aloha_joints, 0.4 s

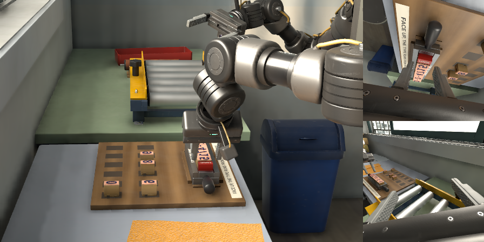R joints 15 52 15 127 -55 4 -120, 515 -301 219, 67 73 -13, 73 -62 30, 110. L joints 90 57 -92 111 -57 16 66, 504 243 66, 8 -57 -82, 99 14 0, 40. Torso joints 583. Base. Camera 515 1311 512, 4 -94 -33, -100 -5 2
[1.579, 1.001, -1.605, 1.934, -0.991, 0.274, 1.146, 0.36, 0.265, 0.909, 0.262, 2.213, -0.964, 0.063, -2.091, 1.00, 0.583, 0.000, 0.000, 0.000]

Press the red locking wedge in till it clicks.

[1.681, 1.072, -1.549, 1.999, -1.090, 0.366, 1.194, 0.73, 0.264, 0.909, 0.263, 2.213, -0.964, 0.064, -2.091, 1.00, 0.583, 0.000, 0.000, 0.000]
